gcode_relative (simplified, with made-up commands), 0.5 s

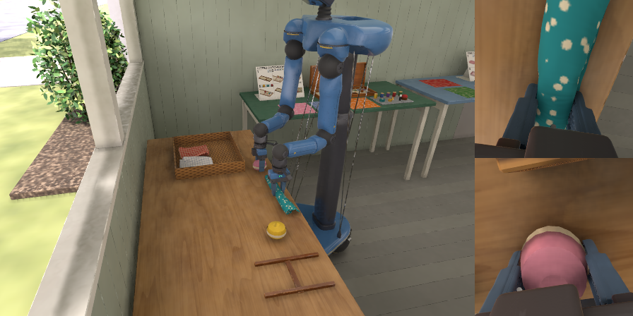R 363 71 19, 0 0 -100, -1 -100 0, 63. L 347 333 17, 0 -1 -100, -100 0 0, 35. Base. Camera 820 1585 929, -19 -86 -48, -98 22 -2

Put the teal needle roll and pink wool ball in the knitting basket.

T1 G91 G1 X0.0 Y0.0 Z0.0 A0.0 B0.0 C0.0 S61.5
T2 G91 G1 X1.1 Y0.5 Z4.9 A0.1 B-0.1 C0.0 S31.9
